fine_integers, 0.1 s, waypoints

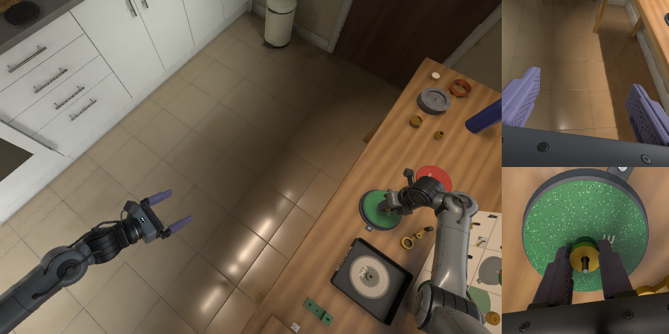R 342 -527 56, 0 0 -100, -17 -99 0, 30. L 395 192 219, 47 -73 -50, -83 -56 4, 94. Camera 216 -7 930, 37 -5 -93, -12 -99 0
34177,-52656,5585,31295,-2609,3,3038,39530,19177,21922,20968,-10824,11796,9400

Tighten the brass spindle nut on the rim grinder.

34199,-52677,5619,29031,-11989,-4,2,39566,19135,21966,20946,-10850,11782,9400
